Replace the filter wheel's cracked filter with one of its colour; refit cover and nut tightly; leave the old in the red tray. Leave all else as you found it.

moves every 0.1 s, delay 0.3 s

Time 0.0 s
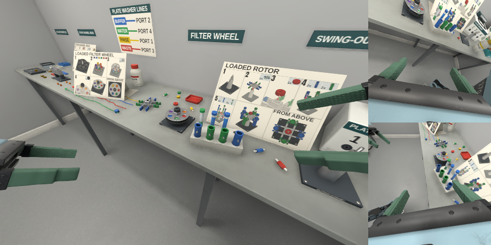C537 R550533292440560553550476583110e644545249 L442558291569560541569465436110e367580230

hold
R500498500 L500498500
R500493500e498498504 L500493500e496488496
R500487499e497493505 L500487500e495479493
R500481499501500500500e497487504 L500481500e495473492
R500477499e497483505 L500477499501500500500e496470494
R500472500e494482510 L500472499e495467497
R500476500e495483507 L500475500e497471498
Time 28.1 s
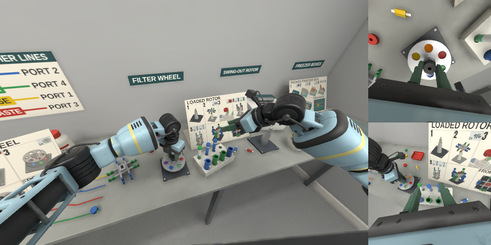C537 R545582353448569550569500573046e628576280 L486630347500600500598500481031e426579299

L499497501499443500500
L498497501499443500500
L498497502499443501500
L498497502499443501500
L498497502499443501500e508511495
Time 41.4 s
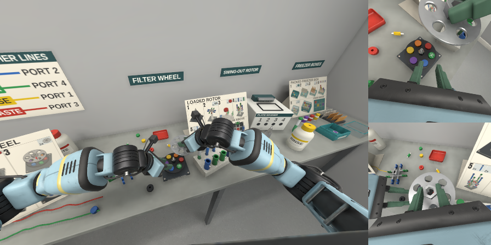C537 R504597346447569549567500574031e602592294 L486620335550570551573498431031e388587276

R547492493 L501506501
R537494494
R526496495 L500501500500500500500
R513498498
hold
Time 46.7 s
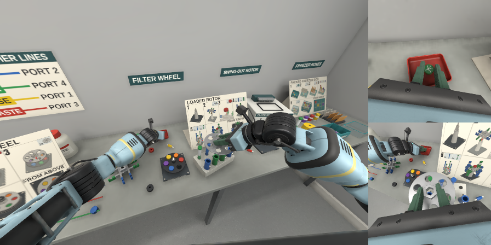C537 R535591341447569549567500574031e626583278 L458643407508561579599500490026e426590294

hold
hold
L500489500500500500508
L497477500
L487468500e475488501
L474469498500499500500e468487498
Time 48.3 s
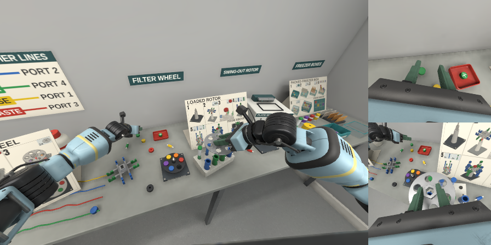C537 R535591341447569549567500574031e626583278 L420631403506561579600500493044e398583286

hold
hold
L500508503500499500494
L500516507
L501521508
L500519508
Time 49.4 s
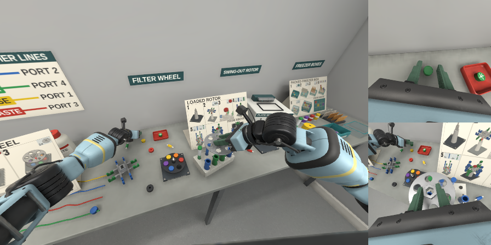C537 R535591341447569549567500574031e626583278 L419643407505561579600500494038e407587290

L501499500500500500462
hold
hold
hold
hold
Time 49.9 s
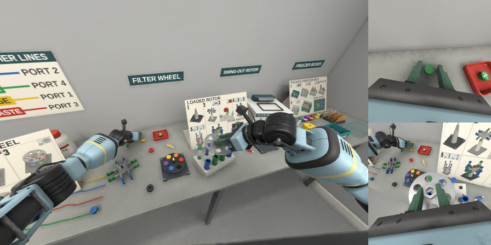C537 R535591341447569549567500574031e626583278 L419644407505561579600500494026e408587290

hold
L500487500
L501471498
L506457494500502500500
L514454487500505500500
L525459478499508500500e472485489
L534469470498510500500
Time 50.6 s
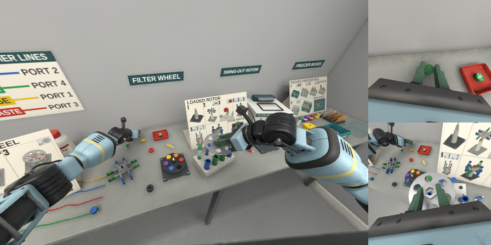C537 R535591341447569549567500574031e626583278 L420636406505561579600500494024e401584288

L540483465498512500500
L544495462499513500500
L545500461499514500500
L545500460499513500500
L545501460499513500500e494503494
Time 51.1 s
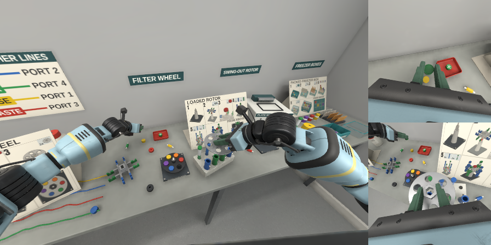C537 R535591341447569549567500574031e626583278 L438620391519563576597500475024e390580282

L545501461500513500500e497502496
L545500461500513499500
L545499461500513499500
L545502460500513499500
L544500461501513499500
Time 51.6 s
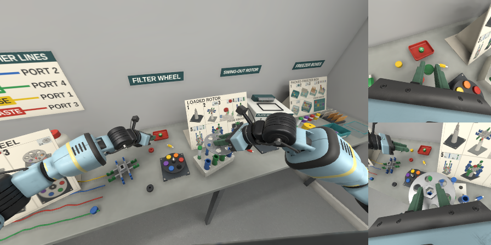C537 R535591341447569549567500574031e626583278 L463619370536563569588500453024e387583278

L544499461501513499500
L543501462501512499500e510508503
L537513467501509499500e512513501
L529525474501505499500e513520497
L517529485500503500500
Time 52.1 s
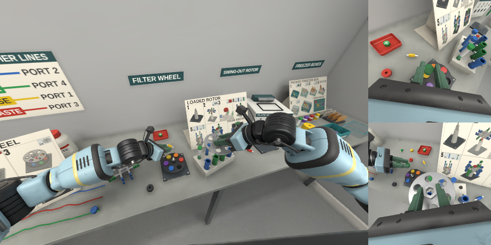C537 R535591341447569549567500574031e626583278 L484620351551562560576500435024e391588279

L506525495500501500500
L501515499
hold
hold
hold
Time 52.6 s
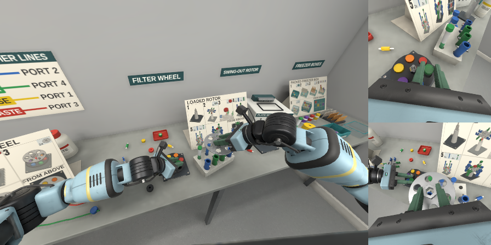C537 R535591341447569549567500574031e626583278 L495632342555561556571500430024e395595276

L500504500
L500509500
L500511499
L500508500
L500505500
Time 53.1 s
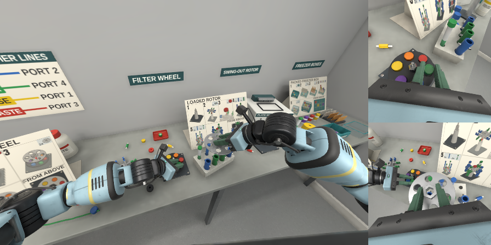C537 R535591341447569549567500574031e626583278 L495634342555561556571500430024e396596276

hold
hold
hold
L500500500500500500510
L500500500500500500507
hold
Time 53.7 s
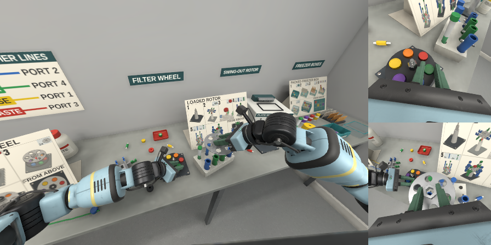C537 R535591341447569549567500574031e626583278 L495637342555561557571500430024e396598275

hold
L500493500
L499482500
R493500501 L495473497498499501515
R481503503 L488467492493497502500e488477509
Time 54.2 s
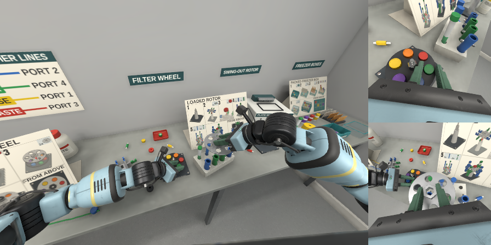C537 R535591341447569549567500574031e626583278 L495634342556561557571500430031e396597275

R467505505 L481471487487494504500
R456506507 L475484484480491506500
R450508508 L472496481476488508500
R448508509 L469501479475486509500
R449510509 L469503478476485510500
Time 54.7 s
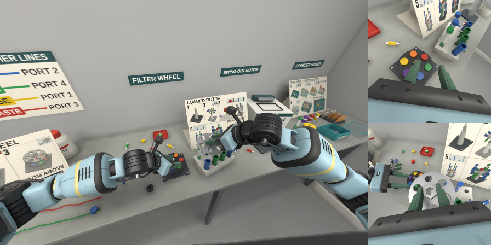C537 R522593343447569549567500574031e615588286 L488622337547573549577492437046e391587279

R450514508 L468504478477484512500
R454522507 L469507479478484513500
R461532506e469512504 L470510480479483513500e502491506
R471541504 L473517481481483514500
R481545502 L477524484483484514500
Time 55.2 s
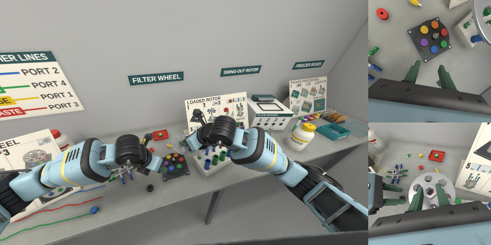C537 R495600347447569549567500574031e591594297 L471623325522595523593487467046e390581282

R490543500 L485528488488489510500
R497533500500500500500 L492525494494494505500
R500520500 L497517498
R501509499 L499508500
hold
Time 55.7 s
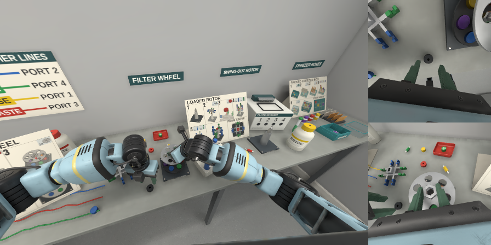C537 R485621348447569549567500574031e584603293 L461635318501600500600499492046e392582283

R501500500
hold
R500504500 L501506500500500500496
R500511500 L501517500
R500516500 L501524500
R500514500 L501523500
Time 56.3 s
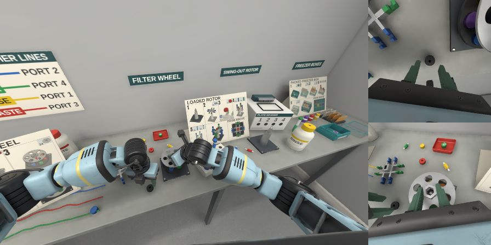C537 R486623348447569549567500574031e585604292 L461637318500600500600500492046e392583282

R500512500 L501517500
R501511500 L500508500
R501511500
hold
hold
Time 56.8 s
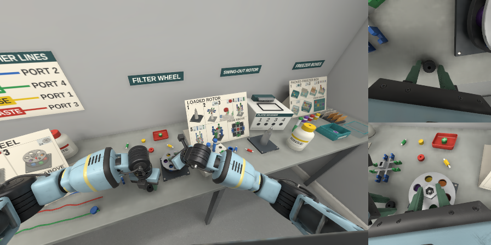C537 R486631348447569549567500574031e585606290 L461647318500600500600500492042e394588281

L500500500500500500460
L500500500500500500460
L500500500500500500466
hold
hold
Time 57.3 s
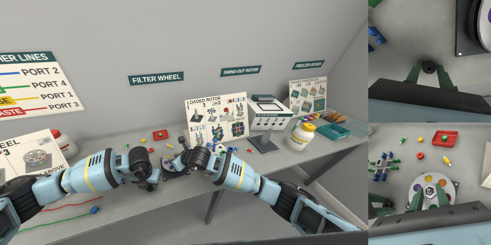C537 R486632348447569549567500574031e585607289 L461647318500600500600500492031e394588281

hold
R500501500499500500511
hold
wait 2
R501494500 L500492500
R503482498 L500479501500498501500
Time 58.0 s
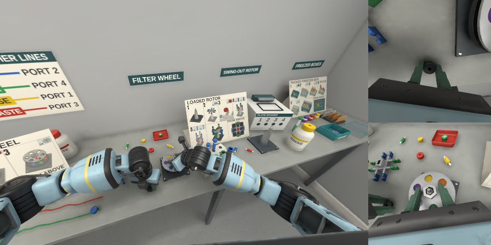C537 R486632348447569548567500574042e585607289 L461647318500600500600500492030e393588281

R510468495 L503465505500491501500
R520462489 L508456509499481500500
R531462487 L515456517499473500500
R539467487 L523463527499469500500
R545475488 L530475535499468501500
R549480489500500500500e546481486 L534486539500468501500
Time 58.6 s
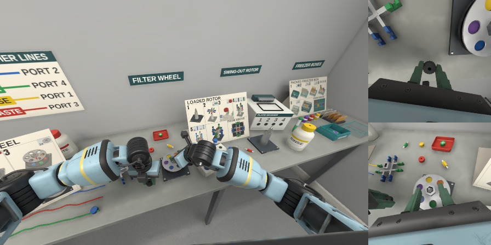C537 R494617344447569549567500574042e593602291 L465629322500600500598500517030e397582286

R550483490e548478481 L536495540500469500500
R551484490 L535499540501472500500
R550484490 L528505532501479500500
R548486490 L517514519501489500500
R541488491 L507515509
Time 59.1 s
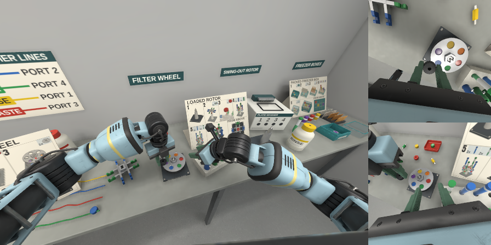C537 R520606339447569549568500574042e617592282 L482622342500600499573501568030e420579298

R530490494500500499500 L501509503
R518494496
R507498499 L499501500500500500500
R502500500
hold
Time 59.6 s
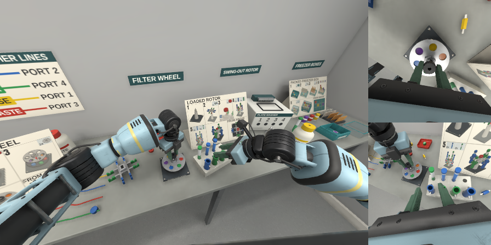C537 R539600335447569549568500574042e633580270 L486627348500600500567500575030e426580300

hold
L501503500
L501507500
L501509500
L500508500500502500500
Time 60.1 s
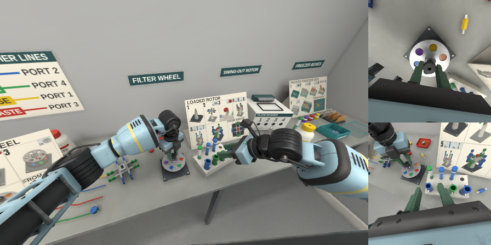C537 R540600335447569549568500574042e633580269 L486627348500600500566500575030e427580299

L500505499500513500500
L501503499500527499500
L501503499501541499500
L501503499501550499500
L501503499500554499500
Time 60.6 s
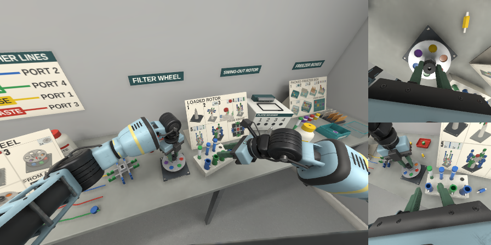C537 R539600335447569549568500574042e633580269 L486630348499600500575501566030e427580299

L501503499500554499500
L501503499500555499500
L500503499500555499500
L500503499500555499500
L500503499500555499500
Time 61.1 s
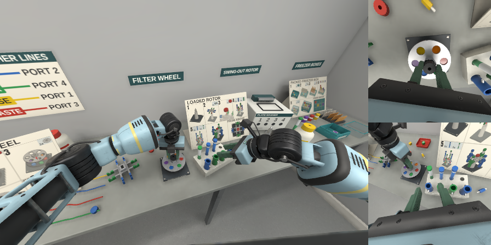C537 R539600335447570549568500574042e633580269 L486630348499600500598501480030e426575301

L500503499500554499500
L500503499500554499500
L500503499500555499500
L499503499500555499500
L499503499501555499500
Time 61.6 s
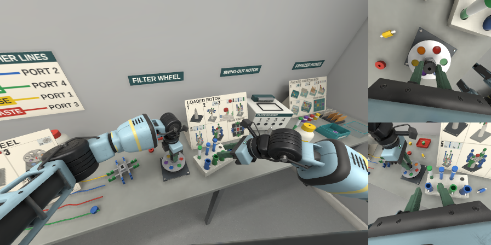C537 R539600335447569549568500574042e633580269 L487630348499600500537500407030e425572302

L499503499501555499500
L500503500501555499500
L500503500501554499500
L500503500501554499500
L500504500501555499500
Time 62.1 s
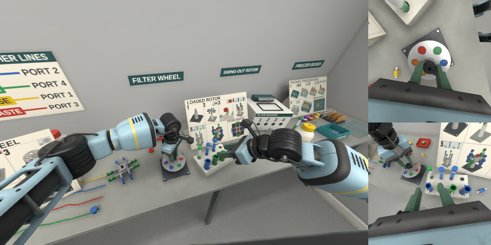C537 R539600335447569549568500574042e633580269 L487630348500600500442500419030e424569303

L500504500501555499500
L500504500501555499500
L501504500500555499500
L501504500500551499500
L501504500500533499500
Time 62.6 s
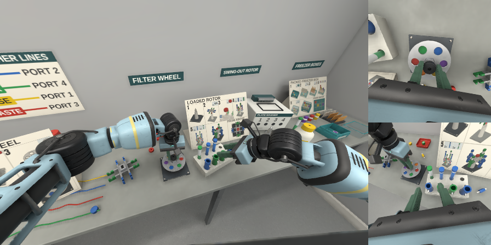C537 R539600335447569549568500574042e633580269 L486630348499600500400499504030e424566303

hold
hold
hold
L500500501500500500500
hold
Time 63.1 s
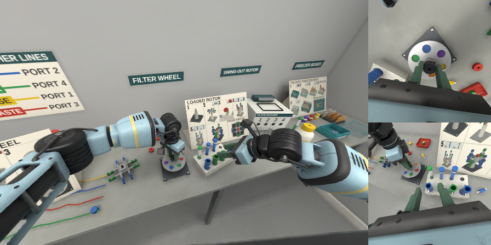C537 R539600335447569549568500574042e633580269 L486630348499600500419499559030e424565304

hold
hold
L500500500
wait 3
L500500500500500500510
L500500500500500500509
hold
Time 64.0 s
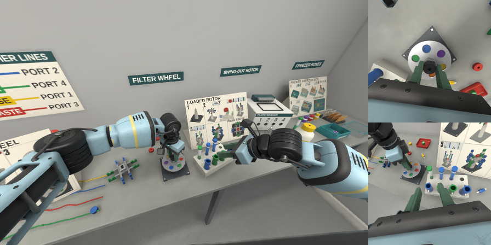C537 R539600335447569549568500574042e633580269 L486630348499600500419499559030e424565303

hold
L500501500500495500500
L501502500499475499500
L501503500499455499500
L501503500499446500500
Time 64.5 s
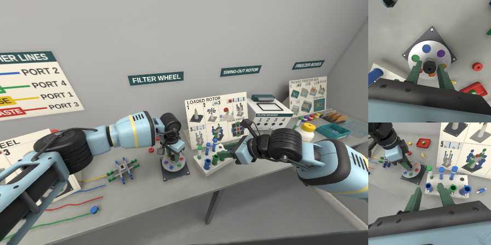C537 R539600335447569549568500574042e633580269 L486630348499600500418499557039e424565303

L500501500499445501500
L500500500500444501500
L500500500500444501500
L500500500499444500500
L500500500499444500500
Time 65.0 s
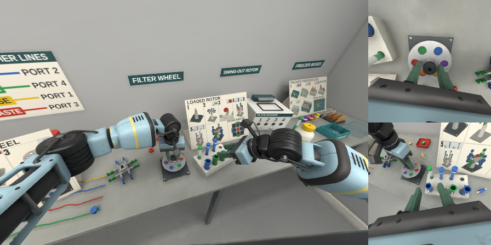C537 R539600335447569549568500574042e633580269 L486630348500600500405500467039e424567303

L500500500499444501500
L500500500499444501500
L500500500500444500500
L500500500500444500500
L500500500499444501500
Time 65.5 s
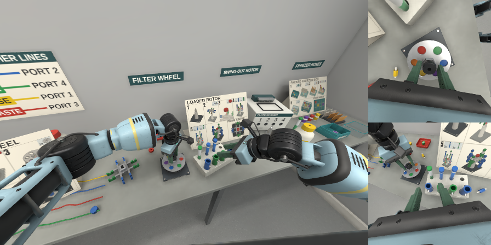C537 R539600335447569549568500574042e633580269 L486630348500600500490500401039e424569302

L500500500499444501500
L500500500499444501500
L500500500500444500500
L500500500500444500500
L500501500499445500500e502511497
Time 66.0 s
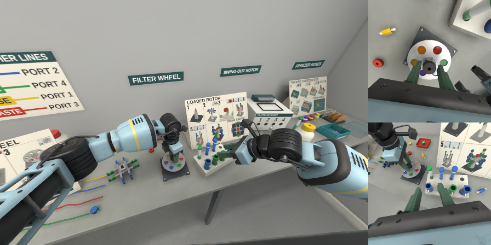C537 R539600335447569549568500574042e633580269 L486630348500600500574500432039e425572302

L500500500499445500500
L500500500499444501500
L500499501499444501500
L500500500499444501500
L500500500500444500500
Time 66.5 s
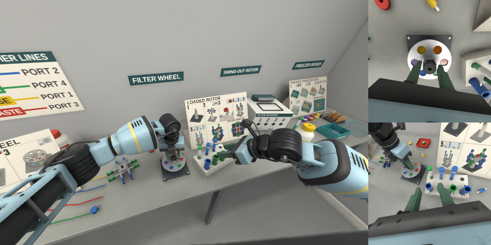C537 R539600335447569549568500574042e633580269 L486630348500600500593500538039e425577300

L500500500500449500500
L500501500499469500500
L500500500
hold
L500500500500500500461
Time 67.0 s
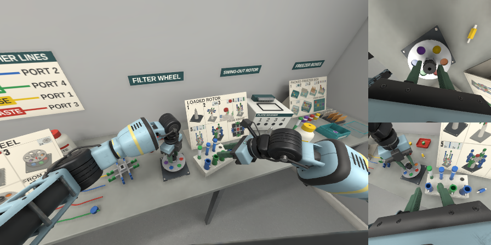C537 R539600335447569549568500574042e633580269 L487630348500600500538500592039e426580299

hold
hold
hold
L500500500500505500500
L500500500501526500500
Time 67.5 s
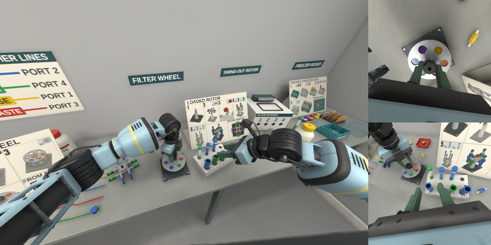C537 R539600335447569549568500574042e633580269 L486630348500600500538500592031e426580299

L500500500501546500500
L500500500501555500500
L500500500501557499500
L500500500501557499500
L500500500502557499500
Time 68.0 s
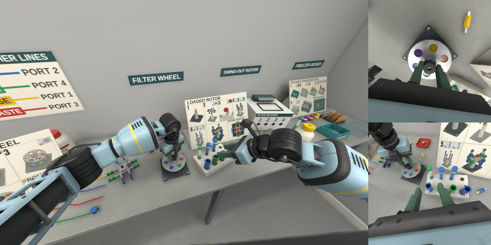C537 R539600335447569549568500574042e633580269 L486630348500600499587501549031e426578300

L500501500501557498500
L500501500501557498500
L500501499501556499500
L500501499500556499500
L500501499500557499500
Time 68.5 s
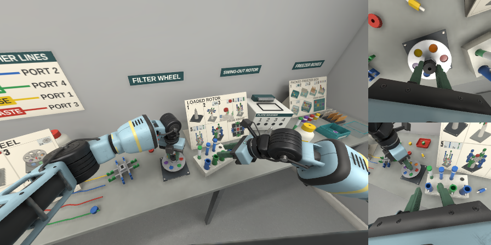C537 R539600335447569549568500574042e633580269 L486630348499600500586501449031e425573301

L500501499500557499500
L500501499500557499500
L500501499500557499500
L500501499500557499500
L500501499500557499500
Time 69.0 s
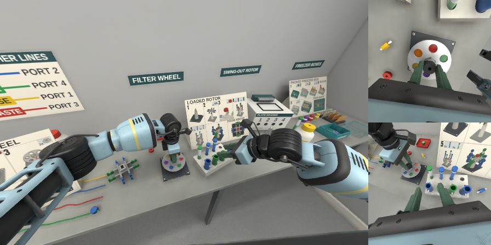C537 R539600335447570549568500574042e633580269 L486630348499600500510500401031e424570302

L500501499500557499500
L501501499501557499500
L501501499501557499500
L501501499501557499500
L501501499500557499500
